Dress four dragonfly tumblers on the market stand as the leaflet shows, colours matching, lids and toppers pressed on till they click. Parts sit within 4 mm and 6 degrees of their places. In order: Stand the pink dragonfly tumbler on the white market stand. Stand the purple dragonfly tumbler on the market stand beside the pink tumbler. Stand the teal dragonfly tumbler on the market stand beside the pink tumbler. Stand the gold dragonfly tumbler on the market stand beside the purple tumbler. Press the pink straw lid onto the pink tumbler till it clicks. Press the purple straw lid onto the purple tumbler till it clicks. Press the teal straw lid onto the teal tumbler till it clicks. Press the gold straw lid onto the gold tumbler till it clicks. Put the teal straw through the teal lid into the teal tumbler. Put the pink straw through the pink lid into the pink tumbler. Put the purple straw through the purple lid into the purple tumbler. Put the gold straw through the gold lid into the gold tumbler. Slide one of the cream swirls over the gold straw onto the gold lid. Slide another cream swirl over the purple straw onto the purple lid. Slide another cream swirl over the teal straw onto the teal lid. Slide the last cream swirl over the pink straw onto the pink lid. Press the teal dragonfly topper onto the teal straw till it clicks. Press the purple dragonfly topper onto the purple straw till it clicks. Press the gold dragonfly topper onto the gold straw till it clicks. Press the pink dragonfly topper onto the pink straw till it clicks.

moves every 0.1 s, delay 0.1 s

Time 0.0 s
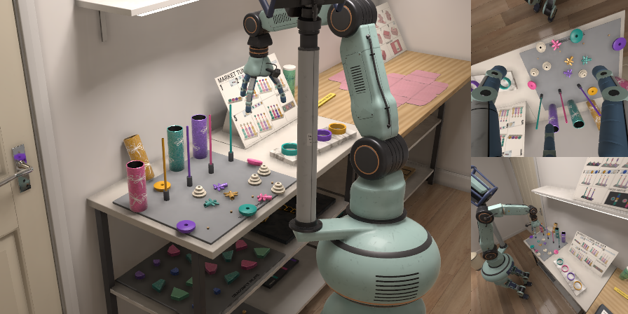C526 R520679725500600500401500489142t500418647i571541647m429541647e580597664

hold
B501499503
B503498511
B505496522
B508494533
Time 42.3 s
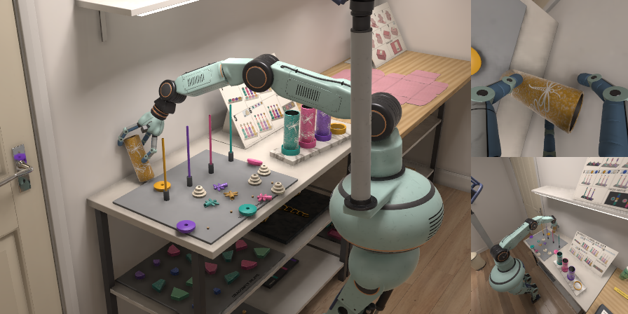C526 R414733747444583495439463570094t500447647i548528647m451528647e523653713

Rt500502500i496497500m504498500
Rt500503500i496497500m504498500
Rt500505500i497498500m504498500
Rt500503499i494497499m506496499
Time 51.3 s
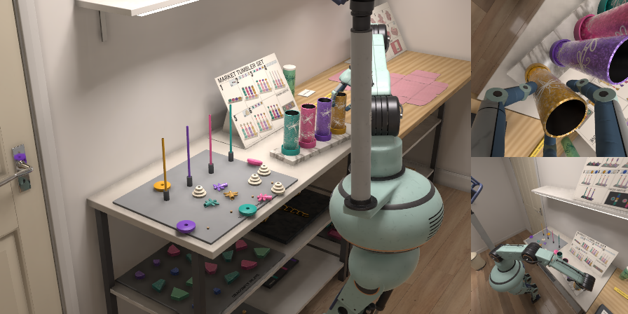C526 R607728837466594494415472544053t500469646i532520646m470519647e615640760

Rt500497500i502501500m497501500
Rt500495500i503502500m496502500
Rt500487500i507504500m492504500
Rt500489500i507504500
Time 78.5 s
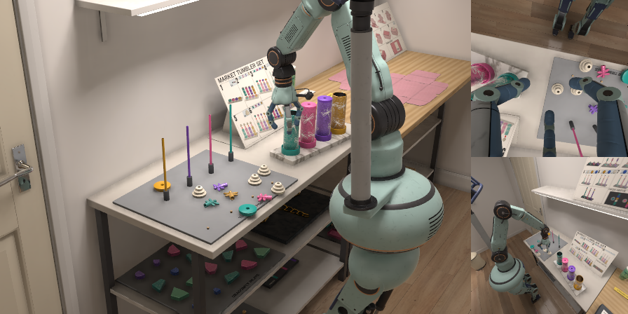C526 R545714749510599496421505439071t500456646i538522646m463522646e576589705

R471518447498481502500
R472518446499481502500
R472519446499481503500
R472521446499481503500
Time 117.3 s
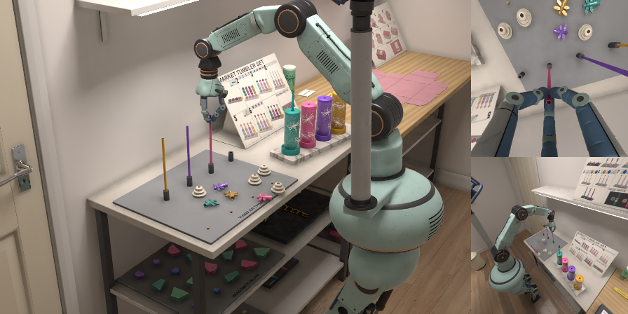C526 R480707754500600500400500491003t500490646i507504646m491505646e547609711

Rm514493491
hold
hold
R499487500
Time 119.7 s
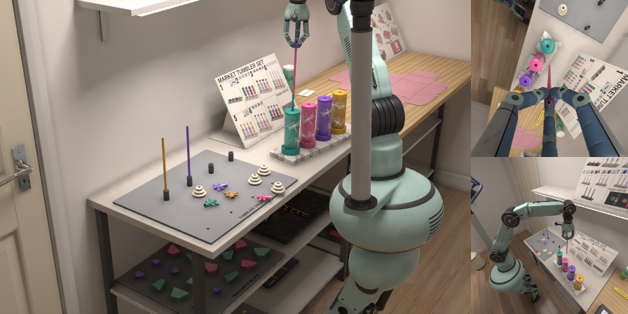C526 R559656807500600500426500567002t500490646i507504646m492505646e584597724

R505502500
hold
hold
Ri487492491m513493492
hold
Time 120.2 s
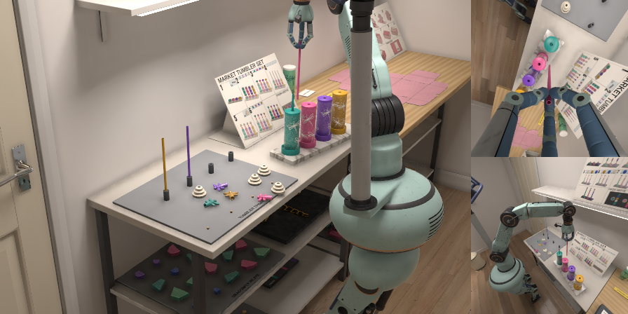C526 R561657807500600500426500568002t500490646i507504646m492505646e586596724

R501500500
R511501498499500500500
R522502496
R523502496499500500500
R518502497
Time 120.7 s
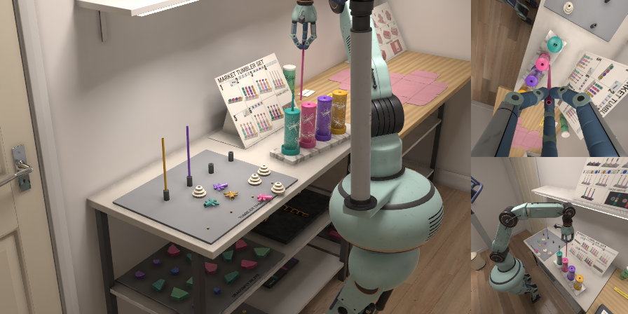C526 R566658807500600499426501567002t500490646i507504646m492505646e588595723

R512503498
R507503499
R503504500
R501505500
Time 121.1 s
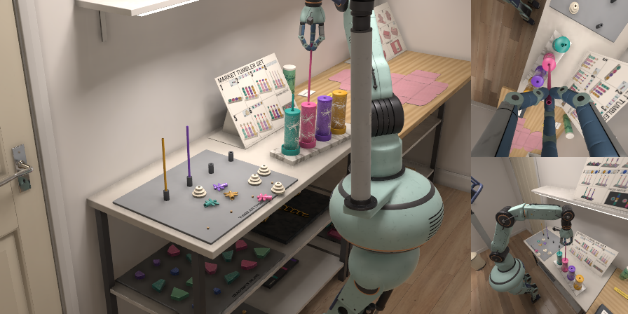C526 R571659806500600499426501568002t500490646i507504646m492505646e590594721

R500505500
R500505500
R500508500
R500511500
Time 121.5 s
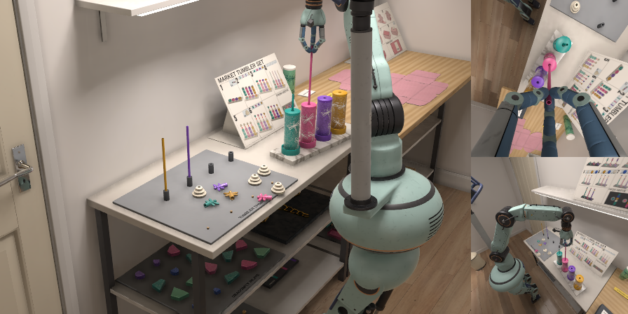C526 R572661806500600499426501568002t500490646i507504646m492505646e590594721

hold
R500502500
hold
hold
R500513500
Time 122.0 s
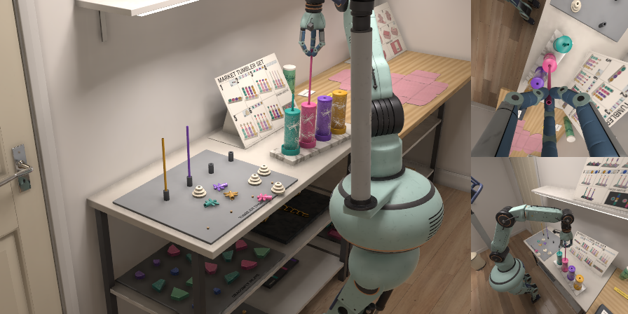C526 R572664806500600499426501567002t500490646i507504646m492505646e590594722

R500527500
R500539500
R500546500
R500549500
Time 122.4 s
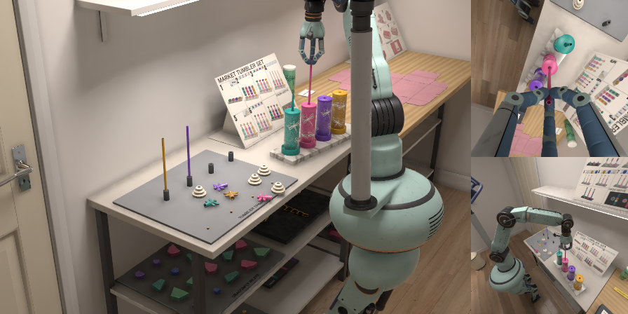C526 R572674806500600499426501567002t500490646i507504646m492505646e589595723

R500548500
R500542500
R500534500
R500524499
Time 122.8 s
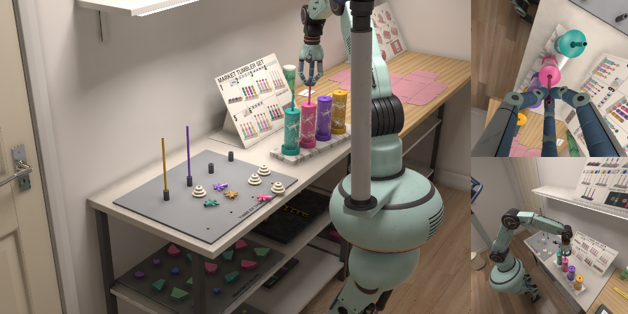C526 R572694806500600499426501567002t500490646i507504646m492505646e588598728

R500515499
R500507500
R500502500
Rt500511494i488492492m512493492
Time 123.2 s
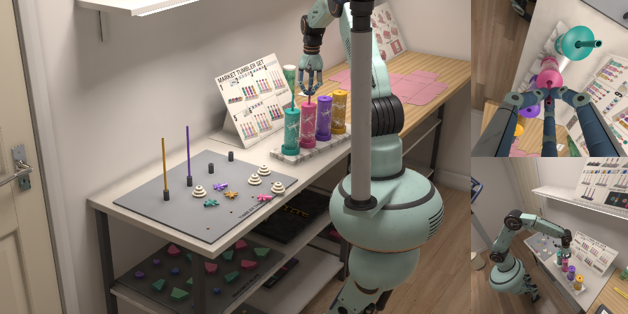C526 R572701806500600499426501567002t500490646i507504646m492505646e587600730

hold
Rt500508495i491494494m509494494
Rt500503498i497498498m503498498
Rt500499500i501500500m499500500
Rt500497500i503501500m498502500
Rt500495500i504502500m496502500
Rt500493500i507504500m494504500
Rt500495501m495503501
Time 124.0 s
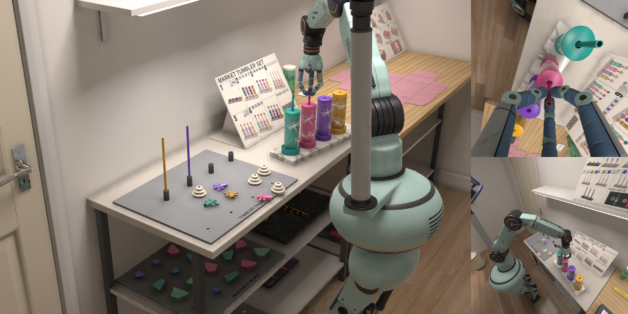C526 R572702806500600499426501567009t500487645i510505646m489506646e587600730

Ri503503501
hold
hold
R500487500
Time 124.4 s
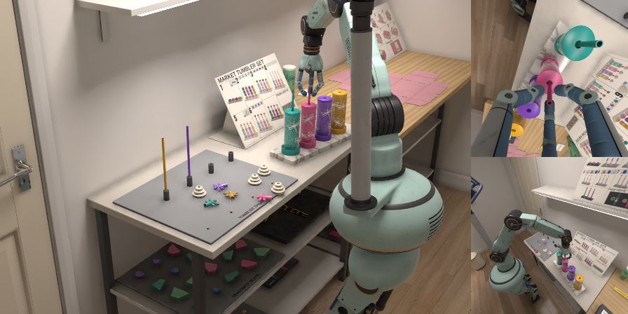C526 R572702806500600499426501567020t500482646i515509647m485509646e587600730

R498473499t500498500i502501500m498501500
R486467491499497500500
R471468482498492499500
R457476474497488498500
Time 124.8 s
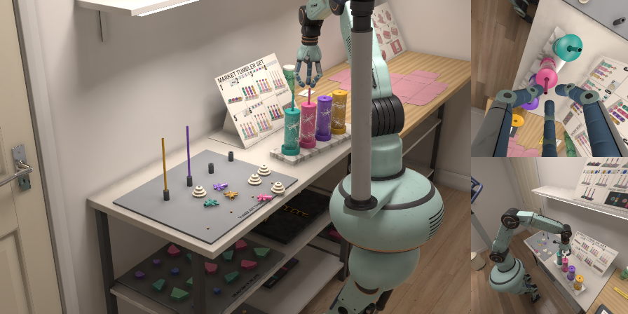C526 R568691803500600498424502565023t500480646i517510647m483510647e587597726

R450486469496486498500
R447492467496486499500
R446495466497486500500
R446497465498485500500
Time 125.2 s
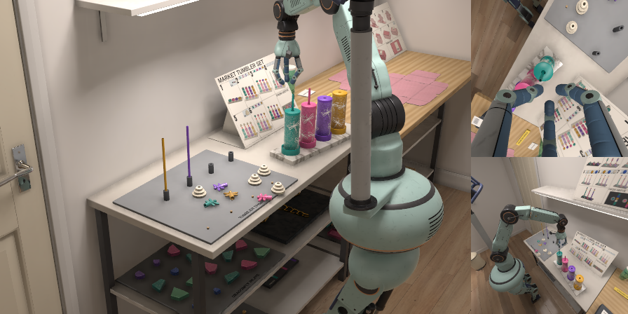C526 R546685790504600494413506548024t500480646i517510647m483510647e580595719

R447498465498485500500
R447499465498486501500
R446500464498486501500
R447501464499486501500
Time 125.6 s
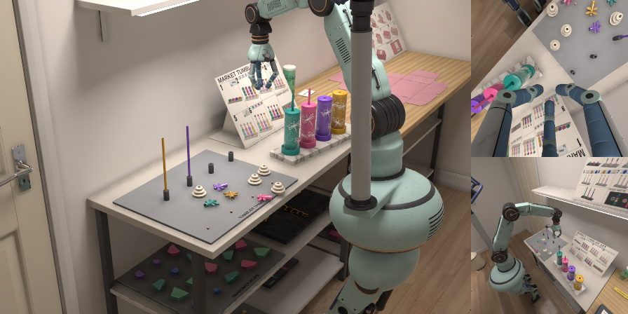C526 R523684774506600493404507528024t500480646i517510647m483510647e572595714

R448502463499486501500
R448502463500486502500
R448503463500486502500
R449503463501486502500
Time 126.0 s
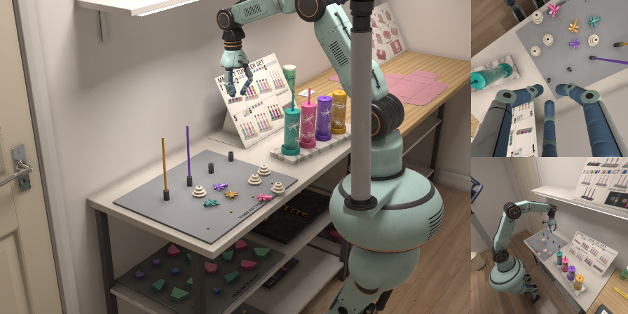C526 R500685758506600494400506507024t500480646i517510647m483510647e562597709

R449504463501486503500
R449506462501487504500
R449509463502488504500
R452513465502489503500
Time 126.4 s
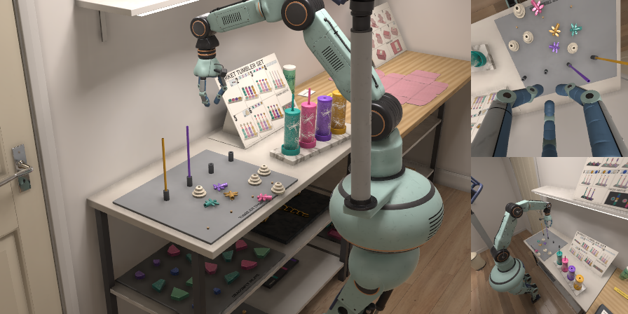C526 R480687744504600496401504489024t500480646i517510647m483510647e551602704

R457518468502490503500
R472521479501493503500
R488520490501496502500
R497512497
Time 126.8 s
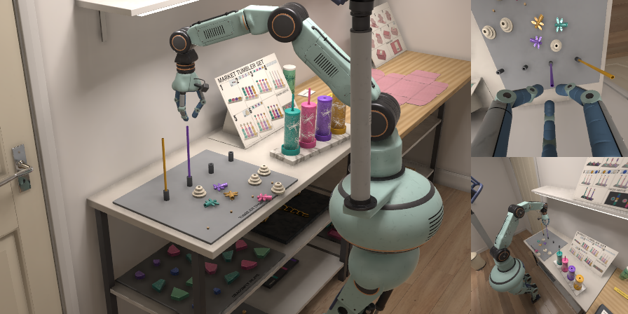C526 R462695730501600500403501474024t500480646i517510647m483510647e541610700

hold
hold
hold
R500511501
R499521500
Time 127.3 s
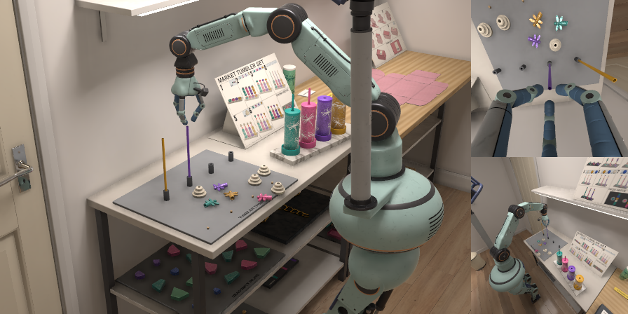C526 R462697730500600500404500473024t500480646i517510647m483510647e540610699

R499523500
R500519500
R501511500
R500504500
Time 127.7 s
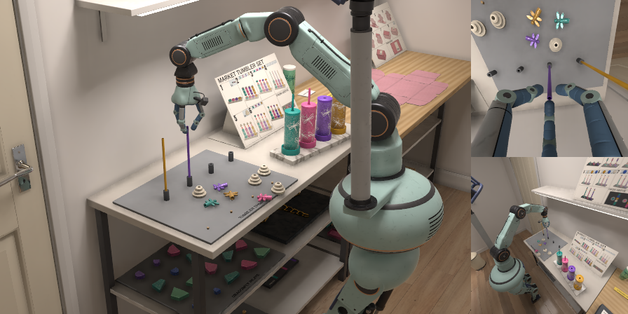C526 R462706730500600500404500473024t500480646i517510647m483510647e538613700

hold
Rt500505500i495497500m504498500
hold
Rt500505500i495497500m504498500
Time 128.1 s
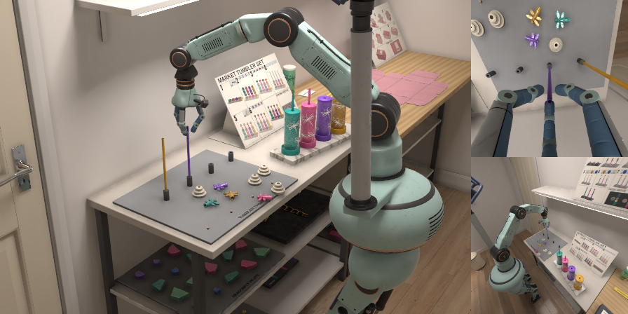C526 R462707730500600500404500473020t500483646i515509647m484509647e538613700

Rt500505500i495497500m504497500
Rt500505500i495497500m504497500
Rt500505500i495497499m505497500
Rt500505500i495497499m505497500
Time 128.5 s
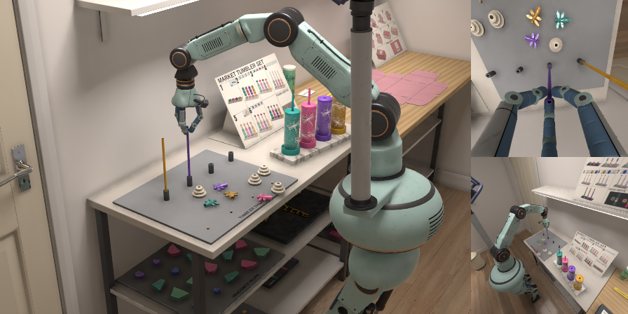C526 R462707730500600500404500473007t500489646i509506647m489506647e538613700

Rt500501500i498499499m502499499
Rt500504497i493496495m507496495
Rt500509495i487493492m512493492
Rt500512493i485491490m515492490
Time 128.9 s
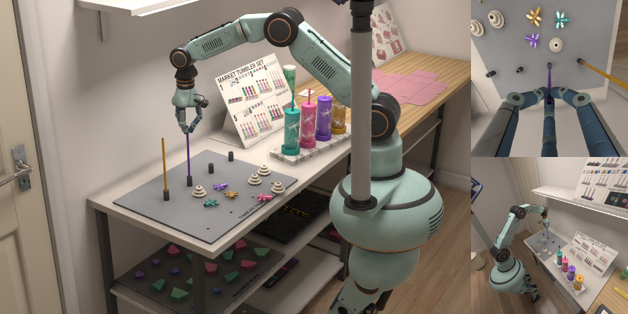C526 R462707730500600500404500473004t500490646i508505646m491505646e538613700

Rt500511494m514492491
hold
hold
R500488500
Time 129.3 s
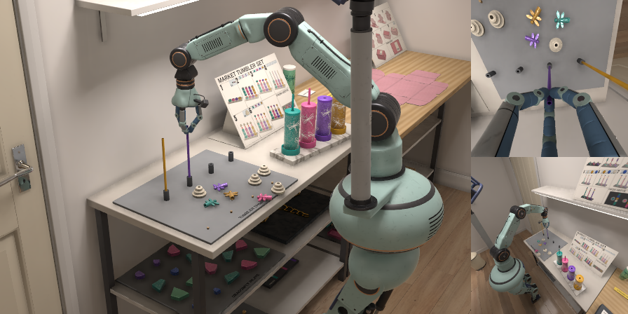C526 R462707730500600500404500473002t500491646i507504646m491505646e538613700

R501475501
R504467503500501500500
R510465508500503500500
R524468518500506501500
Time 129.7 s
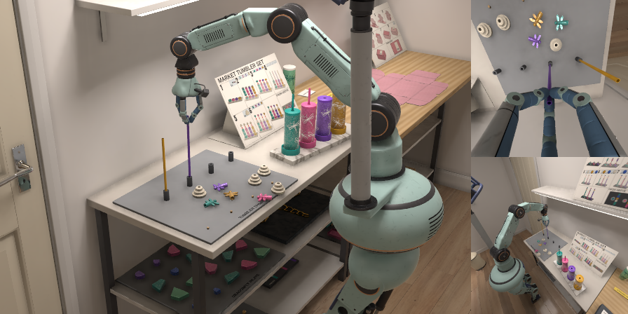C526 R463696731500600500403500474002t500491646i507504646m491505646e540610700

R537472529500510502500
R546477535500513502500
R548481537500514502500
R547484538500514501500
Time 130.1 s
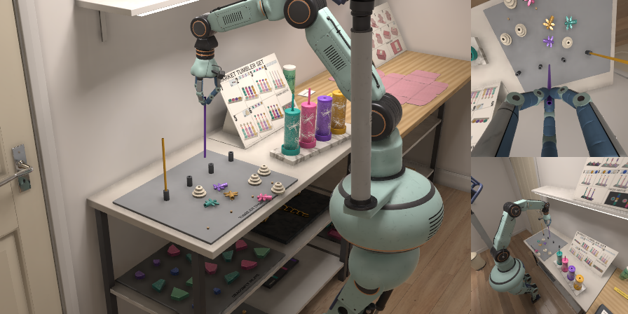C526 R479684743497600501401497490002t500491646i507504646m491505646e552600701

R546484539499515501500
R546484540499515500500
R545483540499515499500
R544483541499515498500
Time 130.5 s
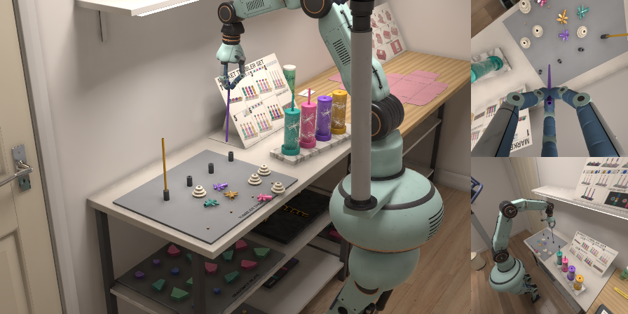C526 R499677761495600500401495512002t500491646i507504646m491505646e565594705

R543483542498515498500
R543482543498515497500
R543483542499514497500
R543483541499514497500
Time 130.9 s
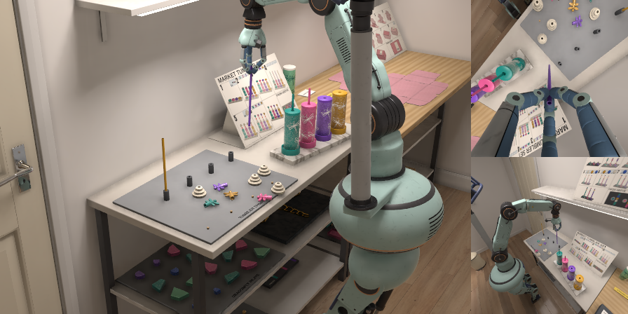C526 R518669779498600498406498534002t500491646i507504646m491505646e572593711

R543483542499514497500
R543483542499513497500
R544484542500513497500
R545485541501513498500
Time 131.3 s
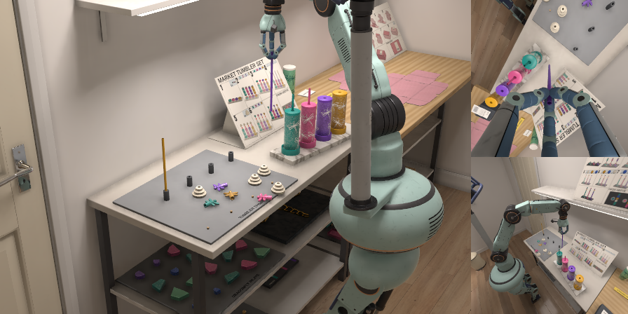C526 R537662797501600496415502553002t500491646i507504646m491505646e576597720

R546486539501513499500
R548488538501513499500
R549490536502513499500
R550494532503512500500
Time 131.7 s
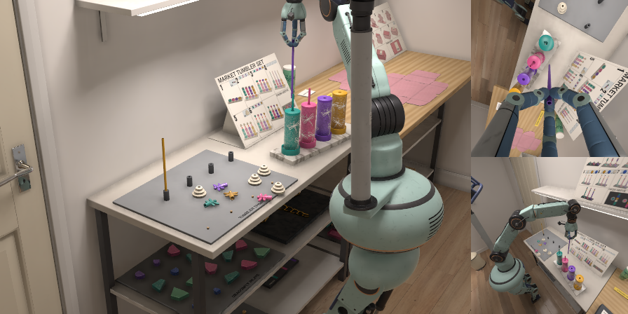C526 R558656814501600497427503568002t500491646i507504646m491505646e582603732

R548498525503510500500
R537503515502506500500
R523506506501503500500
R511505501
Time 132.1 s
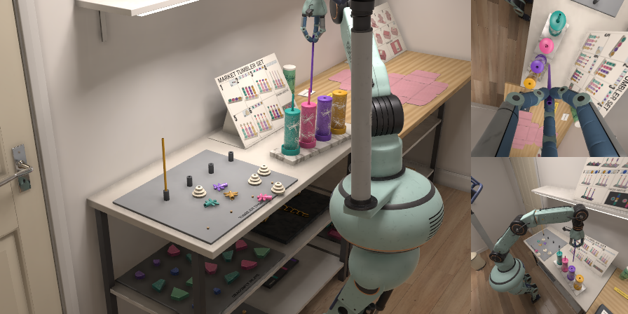C526 R576656823500600500436500577002t500491646i507504646m491505646e590607738

R504502500
R501501500
hold
R500500500
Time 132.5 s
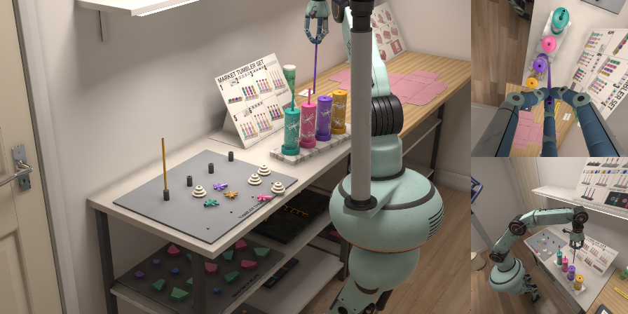C526 R578657823500600500437500577002t500491646i507504646m491505646e591606738

hold
R502500500
R511501498
R521502496t500511494i486492492
R523502496500500501500
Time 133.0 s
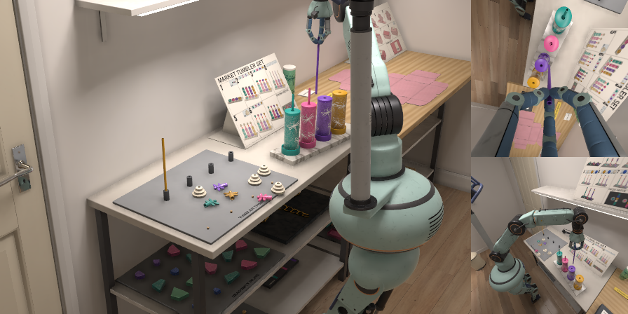C526 R581657823501600500437500577002t500491646i507504646m491505646e592606737

R519502498
R513502499
R507503499
R503503499
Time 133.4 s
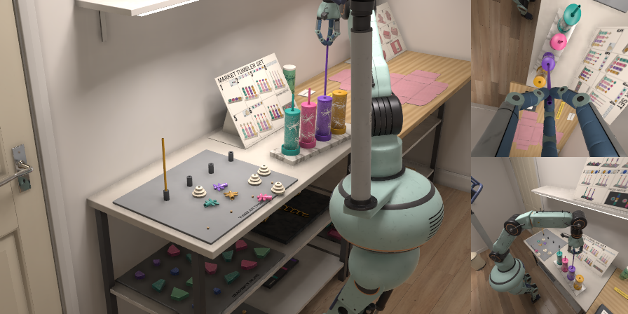C526 R588658822500600500437500577002t500491646i507504646m491505646e596603735

R501504500
R500505500
R500506500
R500508500
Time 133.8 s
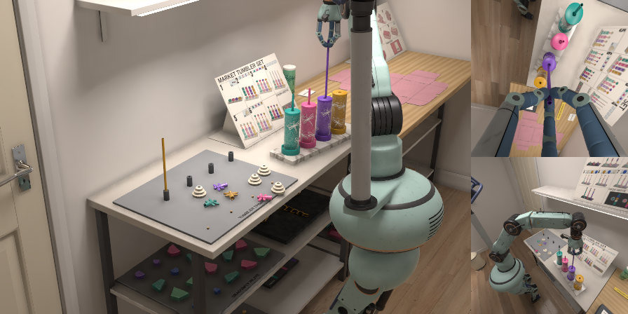C526 R589660822500600500437500577002t500491646i507504646m491505646e596603735

R500510500
R500509500
R500509501499500500500i486492491m513491492
hold
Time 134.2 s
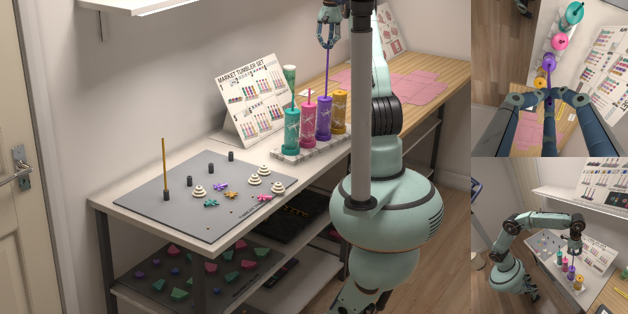C526 R589661821500600501436499577002t500492646i507504646m491505646e596602734

Rt500510495m514492492
R500507501
R500502500
R500497500
R500495501499500501500
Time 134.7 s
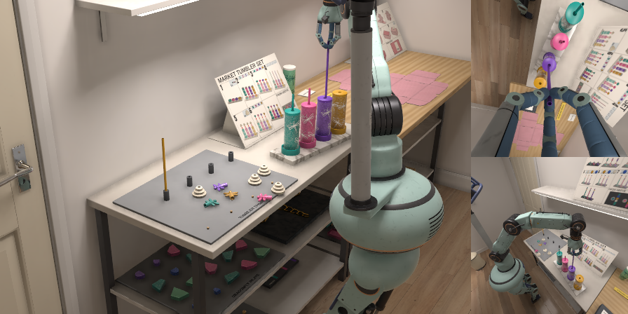C526 R589661821500600500436500577002t500491646i507504646m491505646e596603735

R500495501500500502500
R501497500
hold
R500500500
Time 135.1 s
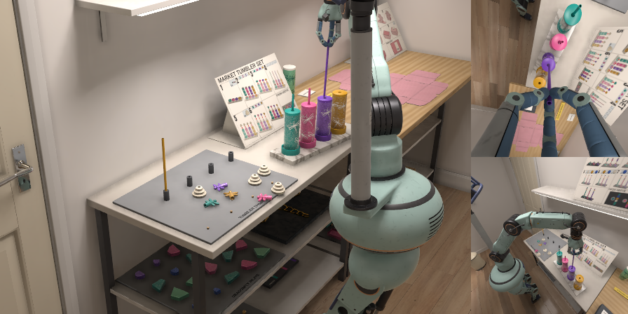C526 R589660822498600500437499577002t500491646i507504646m491505646e596603735

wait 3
R501500499
R501500498
R501501499
R500503500
